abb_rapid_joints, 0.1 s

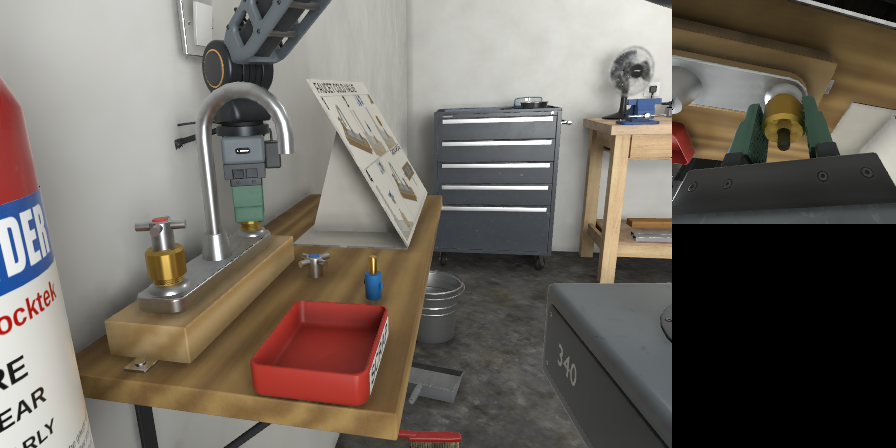R joints 41 52 69 0 59 -54, 496 -378 90, 1 0 -100, 23 -97 0, 36. Torso joints 540. Base. Camera 307 264 240, 10 -96 -26, -99 -9 -4
MoveAbsJ [41.0,51.8,69.0,0.3,58.9,-54.5], vmax, fine, tool0;
g_MoveTo 36.4;
Set_torso [540.0];
Set_base [0.0,0.0,0.0];

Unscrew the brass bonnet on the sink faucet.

MoveAbsJ [40.9,51.8,69.0,-0.1,58.9,-79.4], vmax, fine, tool0;
g_MoveTo 28.3;
Set_base [0.2,0.0,0.0];
